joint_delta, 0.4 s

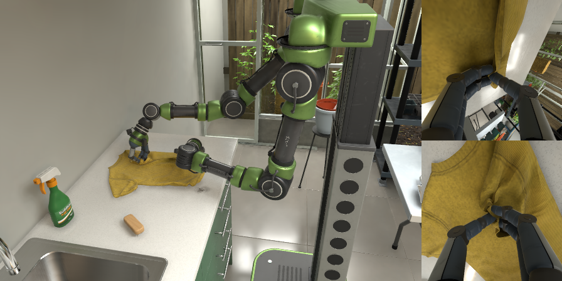R joints -15 41 54 30 -59 122, 748 6 170, 17 0 -99, -46 -89 -8, 0, tips 0 -2 140, 12 6 144, -12 7 145. L joints -11 2 97 75 -78 106, 478 -51 171, 0 -62 -79, 9 -78 61, 0, tips 0 5 141, 12 -6 144, -12 -6 144. Torso joints 685. Base. Camera 104 1168 994, 22 -84 -50, -97 -23 -5

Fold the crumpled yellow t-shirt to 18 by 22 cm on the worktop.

R497507488500506500516t500483505i500510502m500509501 L502499500501498499513t500512504i500490502m500490502 B500500500
